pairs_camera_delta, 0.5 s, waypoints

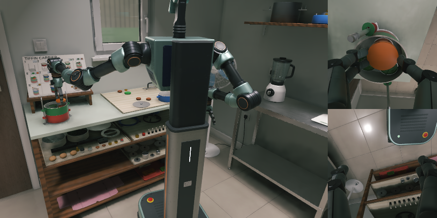R 277 106 1533, -3 93 38, -94 10 -31, 126, tips 0 -75 146, 12 74 147, -12 74 147. L -682 -66 1479, -4 92 39, 57 35 -75, 52, tips 0 36 145, 12 -34 146, -12 -32 146. Base. Camera 1465, 3 -93 -38

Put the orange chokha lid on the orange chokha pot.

R: position x=+1 y=+0 z=-1 rotation rx=+0.1 ry=+0.0 rz=+0.1 index index_x=+0 index_y=+0 index_z=+0 middle middle_x=+0 middle_y=+0 middle_z=+0 | L: position x=+1 y=+26 z=+11 rotation rx=+0.2 ry=+0.2 rz=+0.4 grip=-15 thumb thumb_x=+0 thumb_y=-14 thumb_z=-2 index index_x=+0 index_y=+11 index_z=-2 middle middle_x=+0 middle_y=+9 middle_z=-2 | base forward=+0 left=+0 turn_left=+0.1
